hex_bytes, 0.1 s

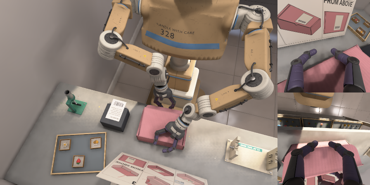R 53 995 457, 15 96 -22, 95 -20 -24, 28, tips 0 -24 148, 0 21 147. L 12 999 254, -62 64 -46, -74 -30 60, 39, tips 0 28 146, 0 -27 147. Base. Camera 1060, -8 87 48, 100 9 0

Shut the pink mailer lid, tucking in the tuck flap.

7A48127C47FC7FB7F6CA68008008008008008008008048028007F57FFAE9800800800800800800800800800
